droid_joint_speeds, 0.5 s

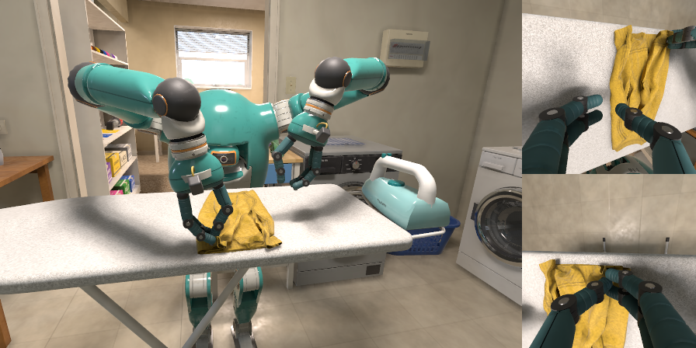R joints 132 47 -99 66 -58 75 -50, 628 -71 916, 1 20 -98, 4 -98 -20, 0, tips 0 -4 145, 12 3 148, -12 1 146. L joints 139 69 -98 96 -53 71 -44, 528 106 977, -2 -35 -94, -7 -94 35, 16, tips 0 17 145, 12 -16 146, -12 -16 147. Torso joints 367. Camera 1115 -94 1165, -94 22 -28, 22 98 2

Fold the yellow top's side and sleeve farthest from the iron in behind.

[0.04, -0.10, -0.07, -0.06, -0.04, 0.08, 0.15, 1.00, 0.000, 0.000, 0.000, 0.000, 0.000, 0.000, 0.000, 0.000, 0.000, 0.00, 0.00, 0.00, 0.00, 0.00, 0.00, 0.00, 0.87, 0.000, 0.000, 0.000, 0.000, 0.000, 0.000, 0.000, 0.000, 0.000, 0.000]
